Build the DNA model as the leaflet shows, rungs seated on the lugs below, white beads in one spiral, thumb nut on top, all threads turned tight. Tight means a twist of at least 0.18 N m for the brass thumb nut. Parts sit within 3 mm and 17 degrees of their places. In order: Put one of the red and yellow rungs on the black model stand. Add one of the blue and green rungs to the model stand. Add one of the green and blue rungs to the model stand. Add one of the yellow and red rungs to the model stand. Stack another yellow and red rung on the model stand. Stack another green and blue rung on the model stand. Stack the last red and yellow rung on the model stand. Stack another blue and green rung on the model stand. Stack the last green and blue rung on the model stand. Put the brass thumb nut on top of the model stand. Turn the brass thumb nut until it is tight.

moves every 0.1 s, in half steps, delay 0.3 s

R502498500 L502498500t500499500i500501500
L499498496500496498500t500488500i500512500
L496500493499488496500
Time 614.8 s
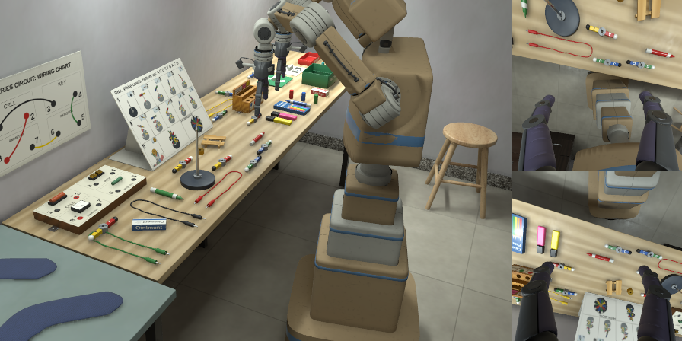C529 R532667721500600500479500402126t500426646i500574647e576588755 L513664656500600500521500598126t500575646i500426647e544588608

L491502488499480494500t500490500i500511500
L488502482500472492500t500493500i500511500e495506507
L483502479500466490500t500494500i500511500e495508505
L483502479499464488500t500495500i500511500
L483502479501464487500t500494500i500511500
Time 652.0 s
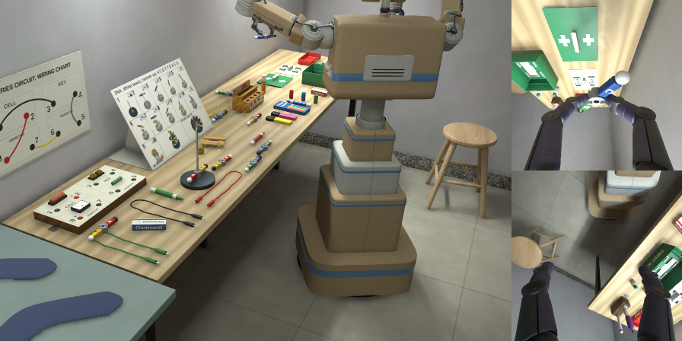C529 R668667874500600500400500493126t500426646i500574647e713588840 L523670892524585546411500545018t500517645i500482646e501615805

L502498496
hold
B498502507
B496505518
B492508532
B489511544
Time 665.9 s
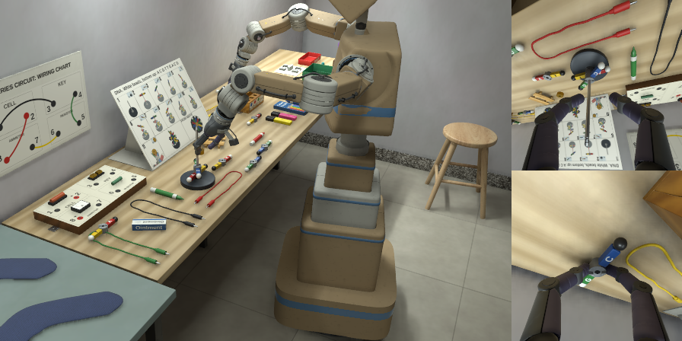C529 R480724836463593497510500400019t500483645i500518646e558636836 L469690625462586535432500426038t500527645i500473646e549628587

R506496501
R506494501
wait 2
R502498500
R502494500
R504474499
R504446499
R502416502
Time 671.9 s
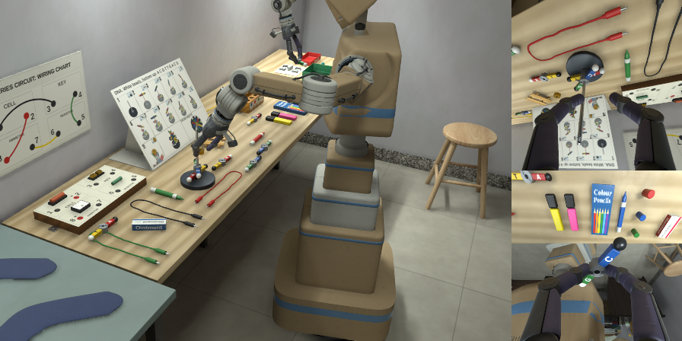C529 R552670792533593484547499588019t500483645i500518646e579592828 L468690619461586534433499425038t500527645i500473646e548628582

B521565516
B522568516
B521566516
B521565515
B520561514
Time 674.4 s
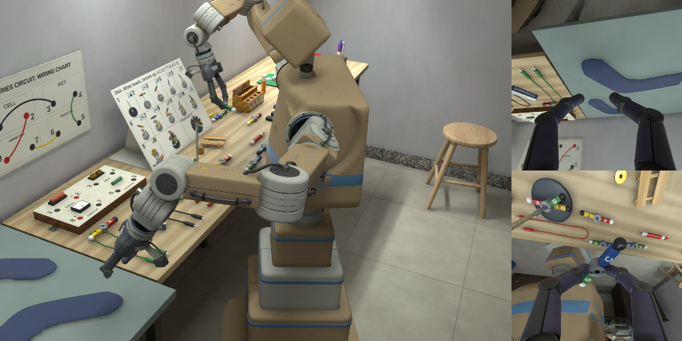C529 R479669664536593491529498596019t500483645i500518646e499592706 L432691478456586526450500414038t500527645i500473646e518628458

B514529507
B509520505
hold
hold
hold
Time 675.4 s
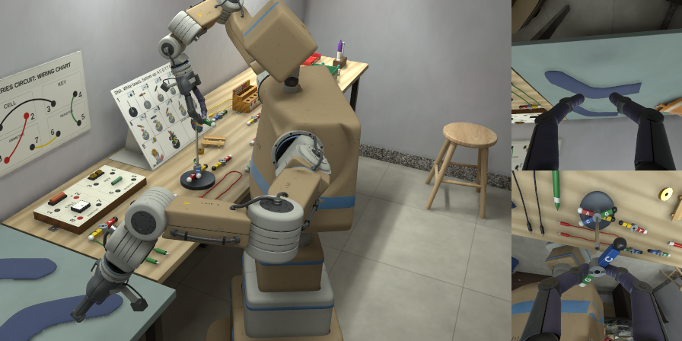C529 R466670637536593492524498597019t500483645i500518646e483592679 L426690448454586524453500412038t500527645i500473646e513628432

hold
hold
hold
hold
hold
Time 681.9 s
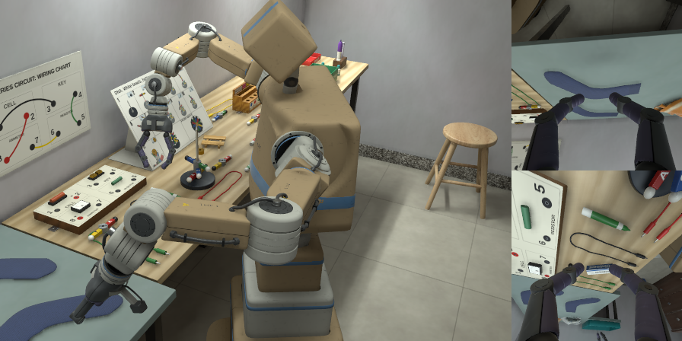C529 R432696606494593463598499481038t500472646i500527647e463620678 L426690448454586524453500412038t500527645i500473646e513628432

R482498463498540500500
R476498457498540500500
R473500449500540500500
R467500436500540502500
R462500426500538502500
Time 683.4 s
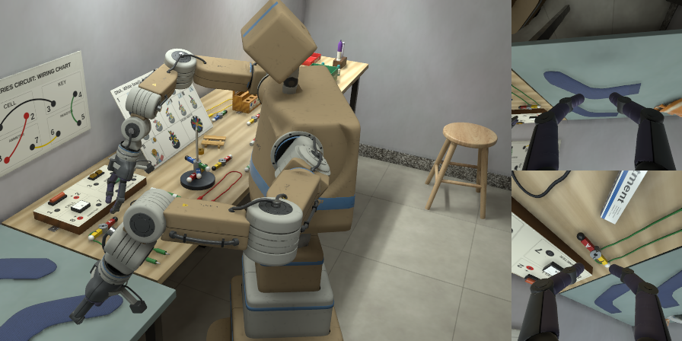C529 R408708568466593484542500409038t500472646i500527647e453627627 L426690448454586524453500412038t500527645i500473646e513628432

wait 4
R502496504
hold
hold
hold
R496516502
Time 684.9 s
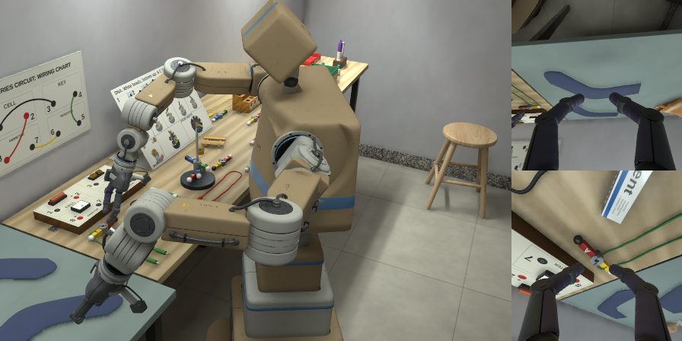C529 R404717567466593485540500409038t500472646i500527647e453635622 L426690448454586524453500412038t500527645i500473646e513628432

hold
hold
Rt500506500i500494500
Rt500512500i500488500
Rt500512500i500488500
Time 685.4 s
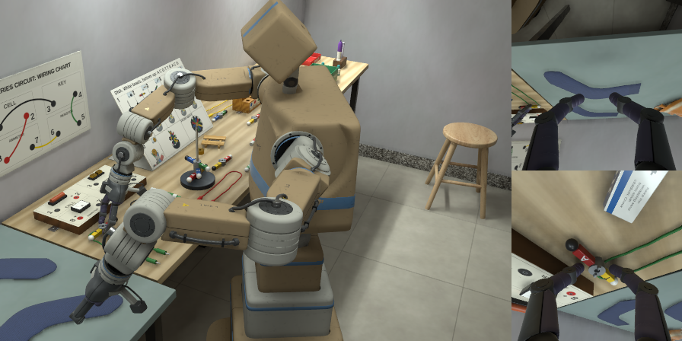C529 R402724566466593485541500409038t500472646i500527647e453639620 L426690448454586524453500412038t500527645i500473646e513628432

Rt500503499i500495499
Rt500510495i500483493
R504498504t500519491i500471485
Rt500522489i500468482
Ri500469484
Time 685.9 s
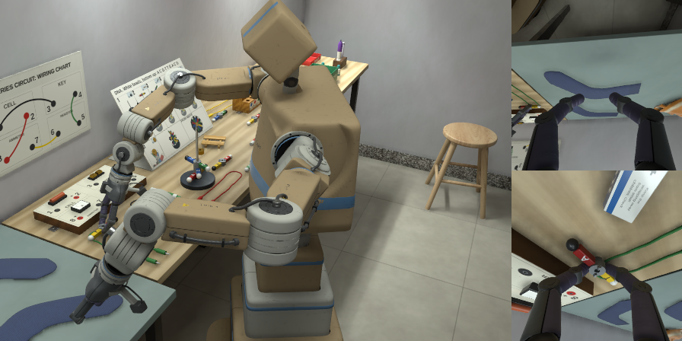C529 R402723566466593485540500409022t500481646i500519647e453639620 L426690448454586524453500412038t500527645i500473646e513628432

Rt500523490i500468484
Rt500522490
hold
R502492502
R504472502500496500500e502478498
R506448504500490500500
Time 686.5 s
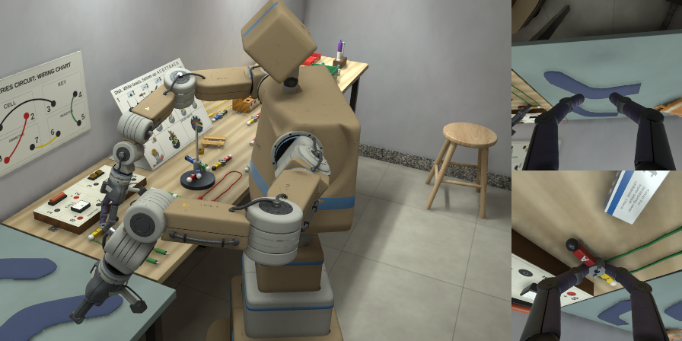C529 R402724566466593485540500409018t500483645i500517646e453639620 L426690448454586524453500412038t500527645i500473646e513628432

R511420515500482500500
R521404525500474500500
R540408548500468500500
R555424565500462500500
R566440578500460500500
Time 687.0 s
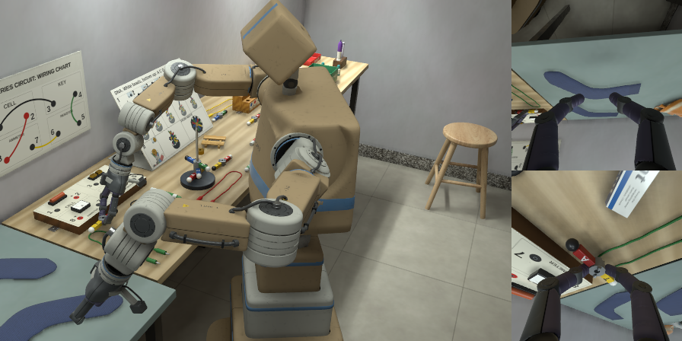C529 R403715566467593483547500411018t500483645i500517646e453632623 L426690448454586524453500412038t500527645i500473646e513629432

R570452582500460498500
R572456584500458498500e524466609
R570458582500458498500
R566462576500458498500
R562466571502458498500
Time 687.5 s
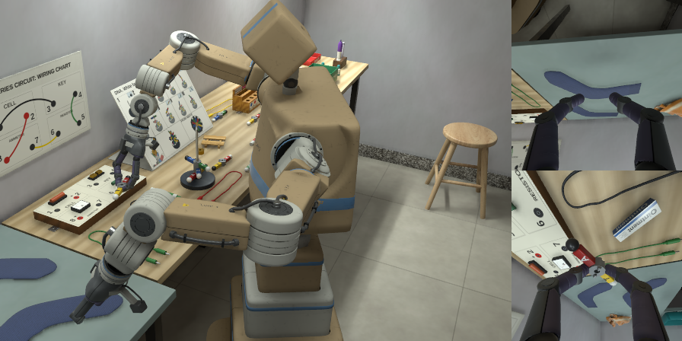C529 R416696582473592473572501430018t500483645i500517646e454618650 L426690448455586524453500412038t500527645i500473646e513629432

R557468565502460498500
R553470561500460498500
R549472557500460498500
R545474554500458498500
R541478550502458498500
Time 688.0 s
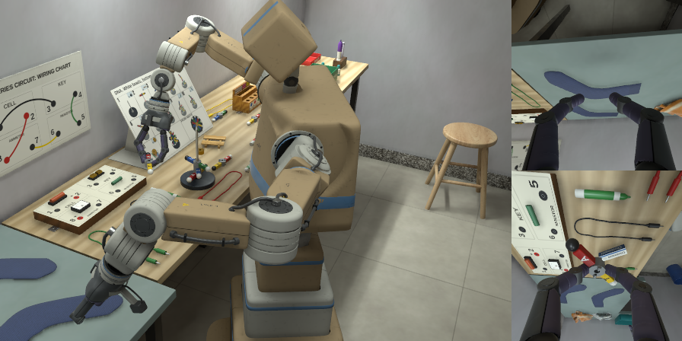C529 R432687600484592465592501460018t500483645i500517646e464613674 L426690448454586524453500412038t500527645i500473646e513628432

R538480546502460498500
R538480544500458498500
R538480544500458498500
R536480542500460500500e525488517
R536480542502460500500
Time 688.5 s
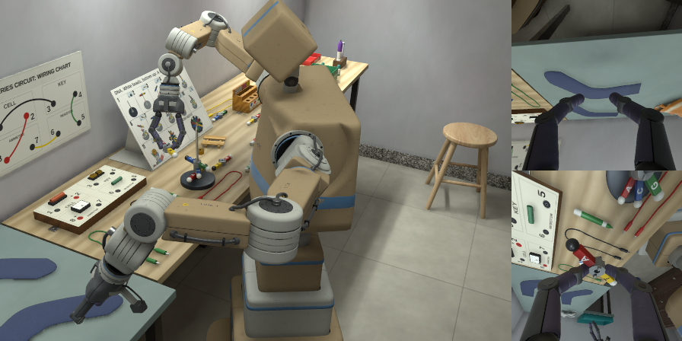C529 R443681613498593463600500495018t500483645i500517646e473613687 L426690448454586524453500412038t500527645i500473646e513628432

R538478542502460500500
R538478542500460500500
R536480542500458500500e522480505
R536480542500458498500e520474499
R536480540502460498500e520470497
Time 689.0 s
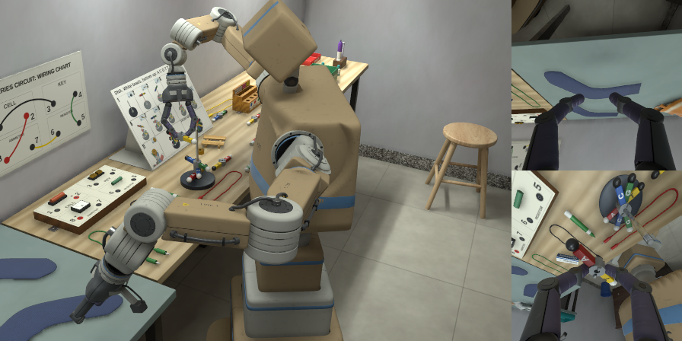C529 R454676624512593465594500534018t500483645i500517646e481610693 L426690448454586524453500412038t500527645i500473646e513628432

R534482536502464500500e520470495
R529486530502472500500
R521488523500478500500
hold
hold
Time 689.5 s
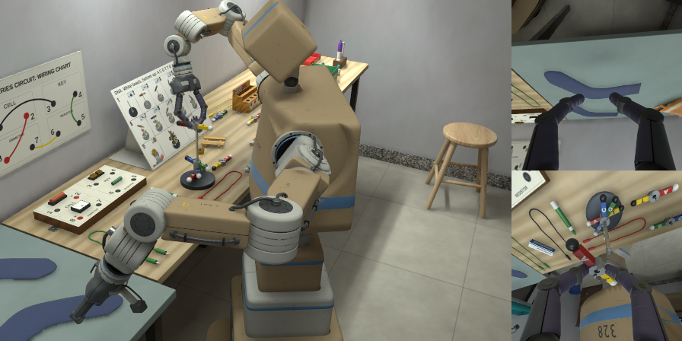C529 R462672633523593470579500561018t500483645i500517646e486605694 L426690448454586524453500412038t500527645i500473646e513628432

hold
hold
R504498502
hold
hold
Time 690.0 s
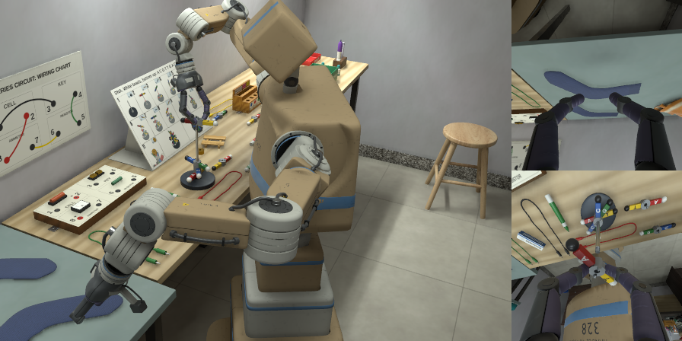C529 R464671636526593473573500569018t500483645i500517646e488604694 L426690448455586524453500412038t500527645i500473646e513628432

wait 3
R493502510502498498500e493488486
R485506517502496496500e491480480
R487508515
R496510508
R502512504
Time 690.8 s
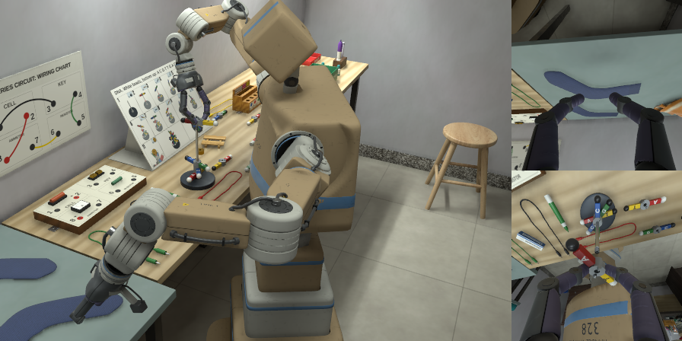C529 R464671637526593473573499569018t500483645i500517646e487603693 L426690448454586524453500412038t500527645i500473646e513628432

R502512502
hold
hold
hold
R504522502
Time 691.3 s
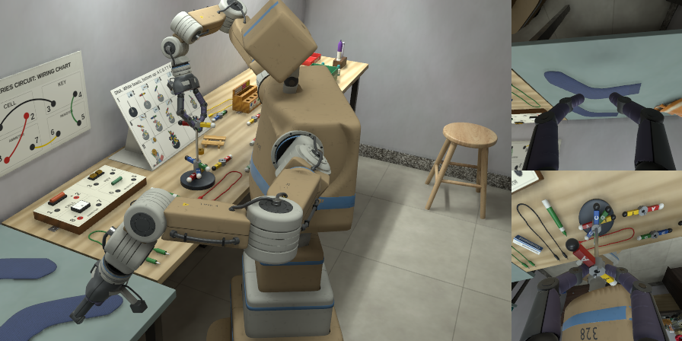C529 R462674639528593474572498570018t500483645i500517646e486603692 L426690448454586524453500412038t500527645i500473646e513628432

R504548502
R502566502
R502574502
R502580500
R502576500
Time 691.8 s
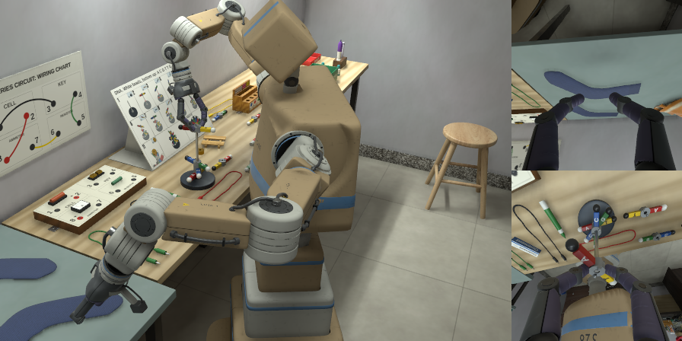C529 R462679639528593474572498570018t500483645i500517646e485605693 L426690448454586524453500412038t500527645i500473646e513628432

R502566502e478540501
R502554502e482540503
R502536502t500521491i500467483e486532499
R502520502e492524502
R502508500
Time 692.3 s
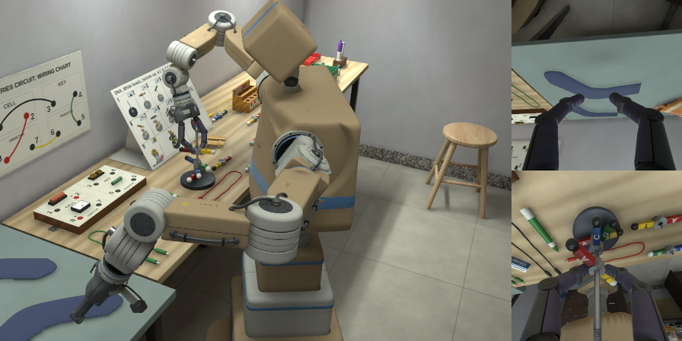C529 R462699639528592474571497570018t500483645i500517646e479615694 L426690448454586524453500412038t500527645i500473646e513628432

hold
hold
Rt500517493i500475488
Rt500506498i500491497
Rt500499500i500501500
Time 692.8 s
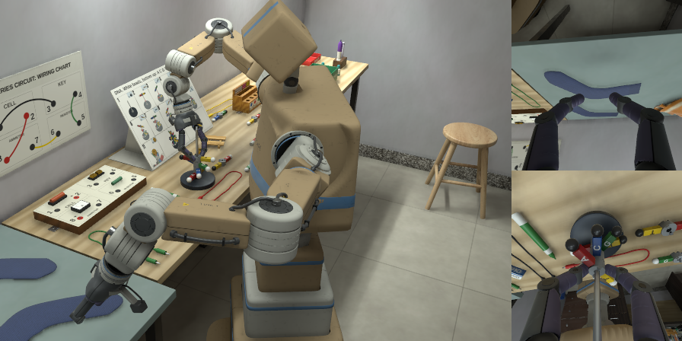C529 R462704639528593474572498570019t500482645i500518646e478620695 L426690448454586524453500412038t500527645i500473646e513628432

Rt500497500i500503500
Rt500495500i500504500
Rt500491500i500507500
R502498502t500494500
hold
R500494502 L500498504
R493482510t500499501 L491498522498500498500
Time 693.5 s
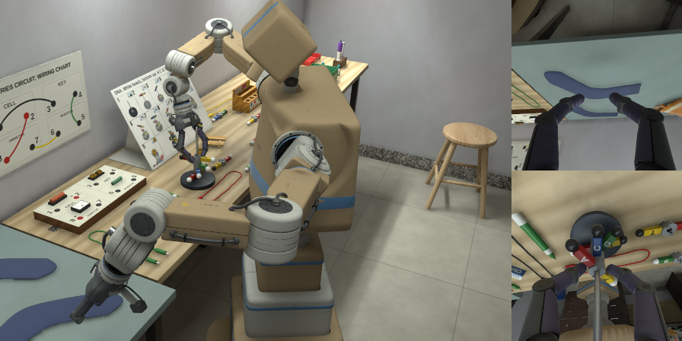C529 R462705639528593474572498570034t500474645i500524646e478620695 L426690448455586524453500412038t500527645i500473646e513628432

R485466519 L480498543496500494500
R469448526 L464498570495500490500
R455438528 L453498588495500488500
R439448515 L451498594493498488500
R430464498498500502500 L453500592493498490500
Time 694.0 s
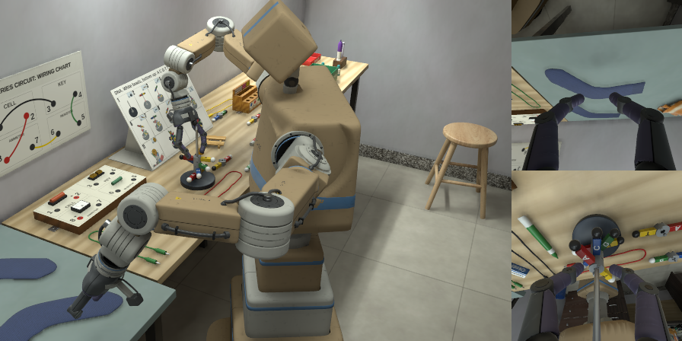C529 R458698642527593474572498570038t500472646i500527646e479618695 L422691456458588522453500412038t500527645i500473646e506625435

R439480487 L462500574494500492500
R459490488 L473498553498500494500
R480494491500500502500 L489496527
L499496510500500500500
hold
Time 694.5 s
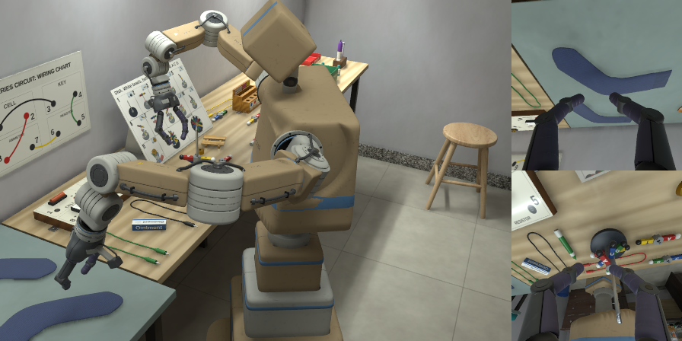C529 R443690642527592473572499570038t500472646i500527646e472612686 L411692476466593517454500411038t500527645i500473646e487620448

R502498500
hold
hold
hold
L502498498
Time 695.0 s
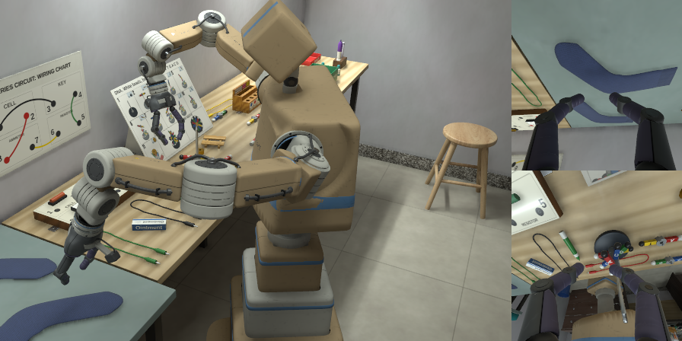C529 R442690641526593473572500570038t500472646i500527646e472612685 L411691477467593517454500411038t500527645i500473646e486620449

R504498498
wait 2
R502498500
hold
B499499497
B498496490
B496492478
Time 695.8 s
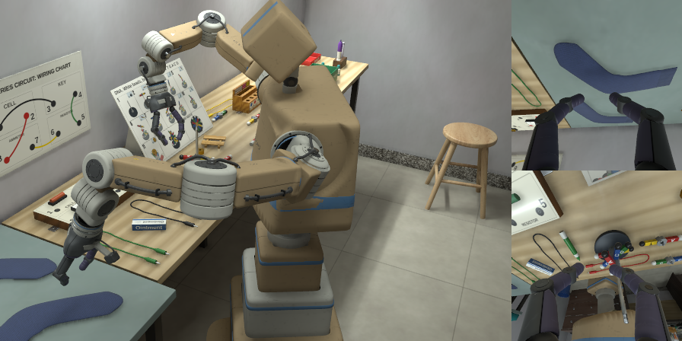C529 R442690641526593473572500570038t500472646i500527646e472612685 L411692477467593517454500411038t500527645i500473646e486620449

B493487466
B490483454
B487479444
B485476435
B484474429
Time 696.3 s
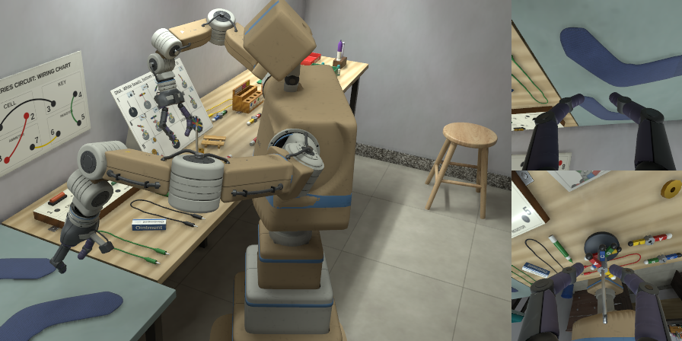C529 R449690651524593471576500564038t500472646i500527646e480612692 L406692490468593520448500415038t500527645i500473646e481620455

B482472423
B481470418
B481471418
B481471418
B480470418
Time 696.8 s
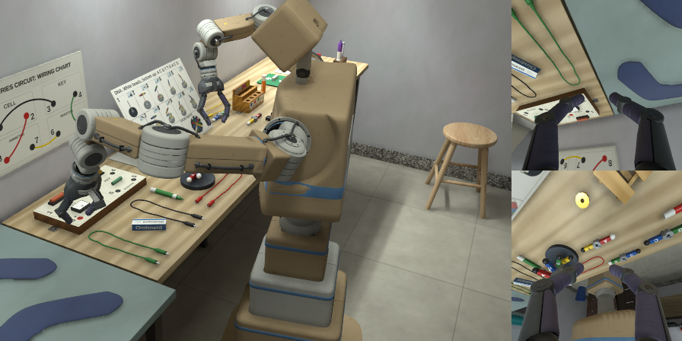C529 R479690683517593466590500544038t500472646i500527646e517612714 L398692537474593527428500430038t500527645i500473646e462620483

B482472423
B484474428
B486477437
B487479445
B490484456
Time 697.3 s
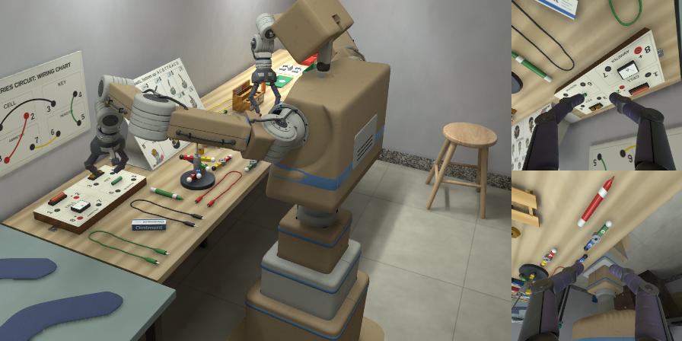C529 R523690710506593463599500516038t500472646i500527646e568612728 L404691592482593533412500453038t500527645i500473646e450620522

B493488466
B496492479
B498496490
B500497492
B502494485
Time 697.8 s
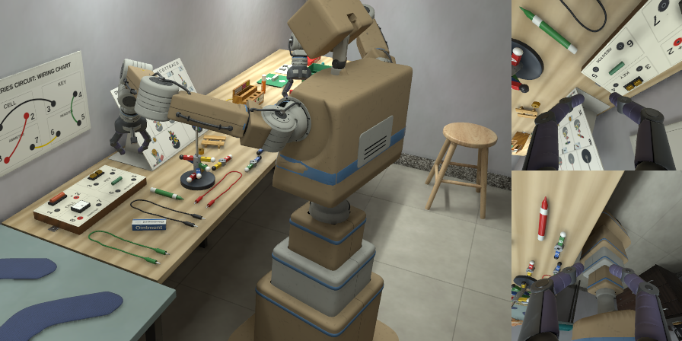C529 R551690719500593462600500499038t500472646i500527646e603612729 L414691623488593535405500469038t500527645i500473646e448620550

B503489473
B504483460
B505479449
B506476441
B507472431
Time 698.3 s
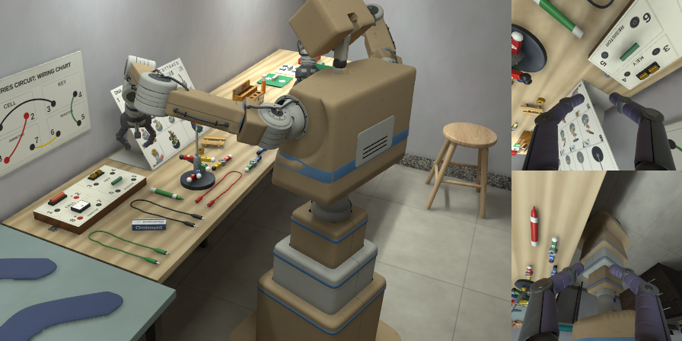C529 R560690722498593462600500494038t500472646i500527646e610612730 L417692635491593537403500475038t500527645i500473646e447620558

B508469427
B508467421
B507466419
B507465416
B508465416
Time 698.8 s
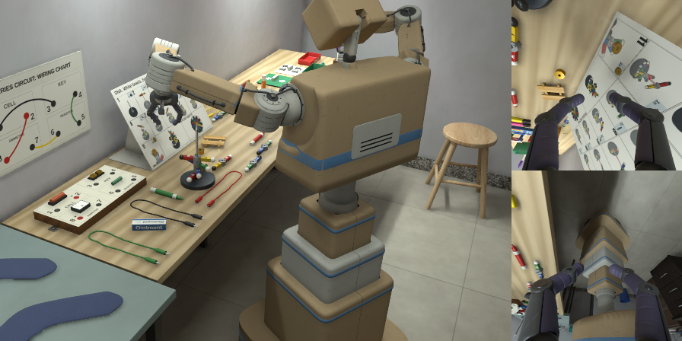C529 R595690734489593464596500471038t500472646i500527646e644612729 L435692682499593538400500498038t500527645i500473646e447620598

B508467421
B507469426
L499498496 B506472433
B506475439
B505480451
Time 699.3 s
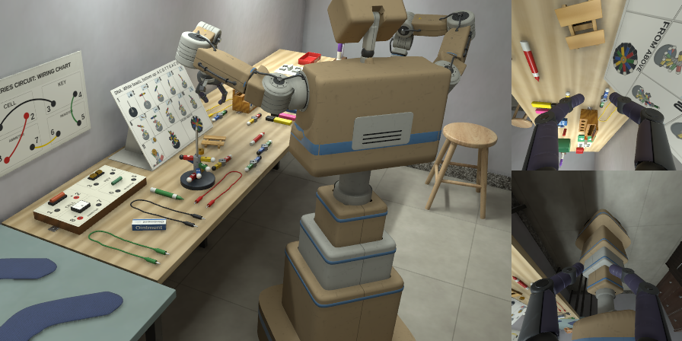C529 R641691736479593468583500444038t500472646i500527646e687612718 L474692733510593536404500526038t500527645i500473646e460620648

B504484461
B503488471
B502493483
hold
hold
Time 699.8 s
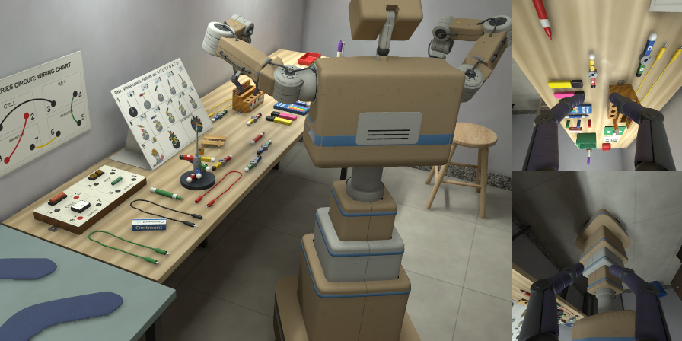C529 R670690731473593473571500430038t500472646i500527646e713612702 L505691758516593534410500544038t500527645i500473646e477620680

hold
hold
hold
L498516496
L496538494
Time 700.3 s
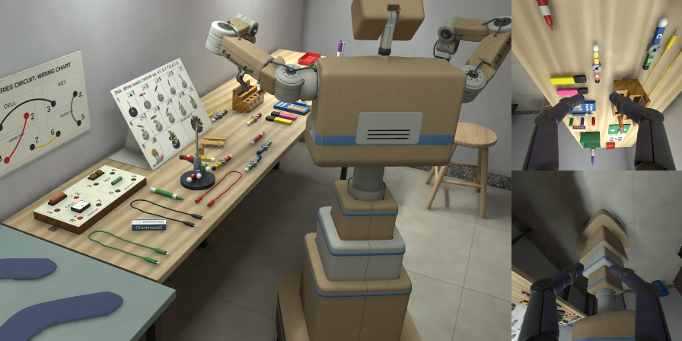C529 R672690730473593474570500429038t500472646i500527646e717612700 L508692760517593534411500545038t500527645i500473646e480620684

L496560494
L498570496
L500562498
L500542498
L500522496
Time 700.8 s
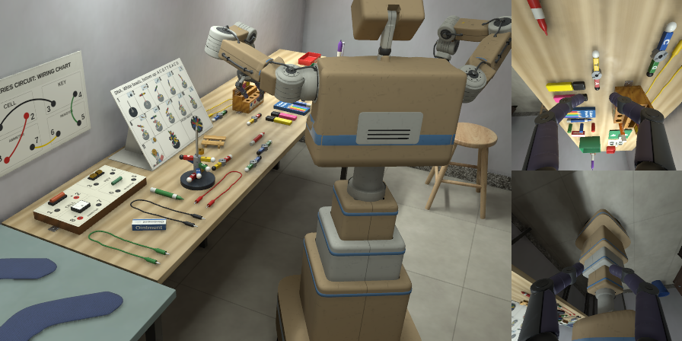C529 R672690730473593473570500429038t500472646i500527646e717612700 L507701759517593533411500545038t500527645i500473646e479624684

L500510496
hold
hold
hold
hold
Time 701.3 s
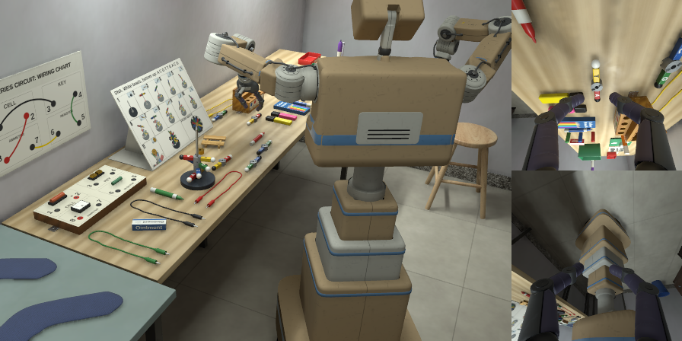C529 R672690730473593473570500429038t500472646i500527646e717612700 L507710759517593533411500545038t500527645i500473646e478629685

hold
L502496498
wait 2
L502496498
hold
L502500500
L504516506
L507534512
L509546517
L511548519
L509542517
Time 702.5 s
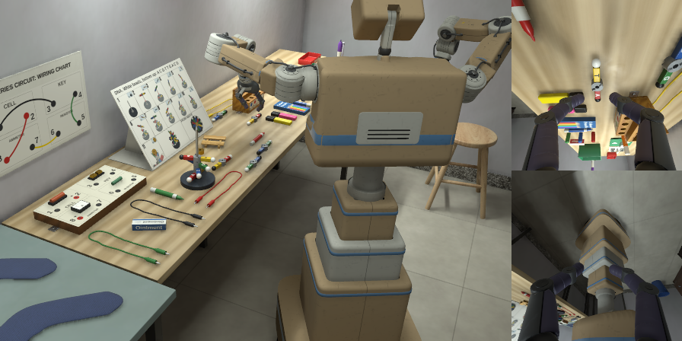C529 R672690730473593473570500429038t500472646i500527646e717612700 L508711760517593534411500545038t500527645i500473646e479630686

L507534510
L504518504
hold
hold
Lt500495500i500505500
